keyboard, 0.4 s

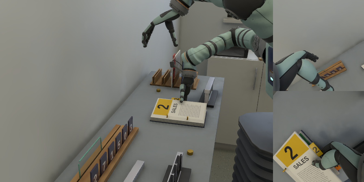R 195 529 1271, -25 42 -87, 9 91 41, 5, tips 14 32 105, 17 50 105, 3 50 105. L 79 228 1041, 0 100 0, 100 0 -3, 81, tips 13 10 103, 18 -89 104, 3 -90 105. Base. Camera 571, 0 35 94, 100 -1 0

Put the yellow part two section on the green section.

R> d5 r4 w29 i1 z21 thumb -2 -9 0 index 1 13 -1 middle 0 8 0
